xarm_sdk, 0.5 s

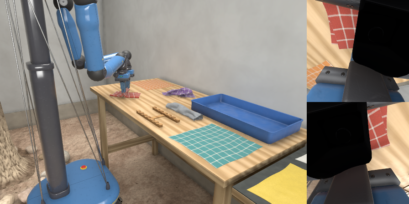R 378 41 49, 7 1 -100, 75 -66 5, 3. L 449 118 49, 0 -7 -100, -75 66 -4, 2. Base. Camera -262 -1316 478, 52 79 -32, 84 -54 1
right.set_servo_cartesian([378.2, 40.8, 48.9, 177.4, -3.4, 48.6])
right.set_gripper_position(26)
left.set_servo_cartesian([448.7, 118.5, 49.4, -177.5, -2.9, -131.7])
left.set_gripper_position(21)
base.move(0.0, 0.0, 0.0)

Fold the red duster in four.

right.set_servo_cartesian([375.8, 38.0, 31.1, 178.8, -2.6, 48.4])
right.set_gripper_position(53)
left.set_servo_cartesian([445.9, 115.9, 30.9, -179.0, -2.3, -131.6])
left.set_gripper_position(0)
base.move(0.0, 0.2, 0.0)
